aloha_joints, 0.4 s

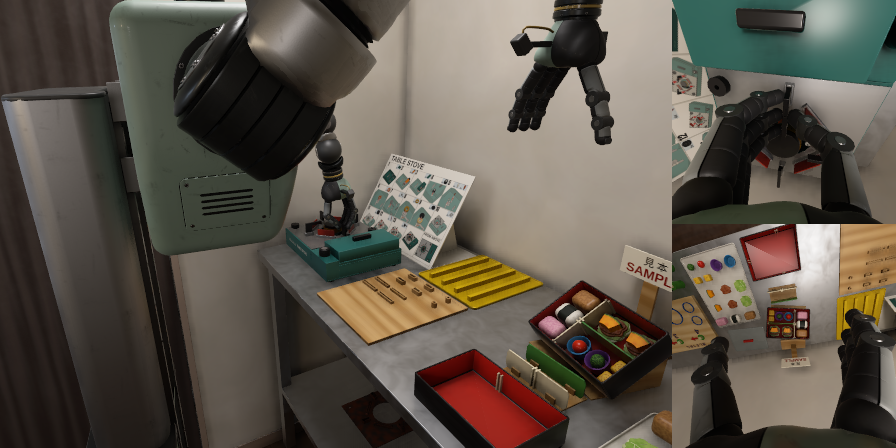R joints 140 13 -126 88 -72 49 67, 550 -102 1334, 0 0 -100, 0 100 0, 126, tips 0 -75 145, 23 74 147, 0 74 147, -23 74 147. L joints 71 85 -93 92 -59 -5 102, 443 576 968, 16 2 -99, -98 -11 -16, 3, tips 0 13 145, 23 -9 147, 0 -8 147, -23 -8 148. Torso joints 888. Base. Camera 8 -621 1432, 31 89 -34, 94 -34 -3
[1.237, 1.482, -1.615, 1.609, -1.034, -0.082, 1.788, 0.03, 0.000, 0.013, 0.145, 0.023, -0.009, 0.147, 0.000, -0.008, 0.147, -0.023, -0.008, 0.148, 2.440, 0.231, -2.198, 1.529, -1.253, 0.851, 1.161, 1.00, 0.000, -0.075, 0.145, 0.023, 0.074, 0.147, 0.000, 0.074, 0.147, -0.023, 0.074, 0.147, 0.888, 0.000, 0.000, 0.000]

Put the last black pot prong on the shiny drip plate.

[1.238, 1.481, -1.614, 1.607, -1.036, -0.081, 1.787, 0.09, 0.000, 0.018, 0.145, 0.023, -0.016, 0.147, 0.000, -0.015, 0.147, -0.023, -0.015, 0.147, 2.439, 0.231, -2.198, 1.529, -1.253, 0.850, 1.161, 1.00, 0.000, -0.075, 0.145, 0.023, 0.074, 0.147, 0.000, 0.074, 0.147, -0.023, 0.074, 0.147, 0.888, 0.000, 0.000, 0.000]
